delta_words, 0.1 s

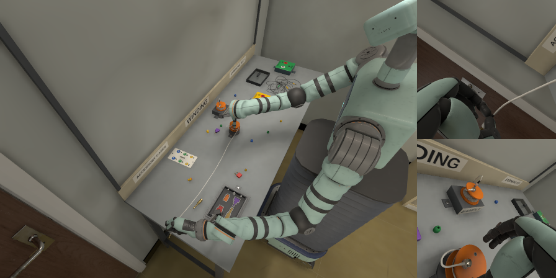R 109 825 798, 0 100 1, 13 0 99, 60, tips 12 3 105, 18 76 105, 3 75 105. L -154 781 241, -61 79 -3, 78 59 -20, 0, tips 14 -31 91, 16 -45 92, 5 -37 57. Base. Camera 906, -3 77 64, 100 3 0

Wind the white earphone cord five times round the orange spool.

R down 20 near 1 tipaway 0 close 3t501502500i500498500m500499500 L right 0 open 1t501497499i500503498m500500500 B500500500
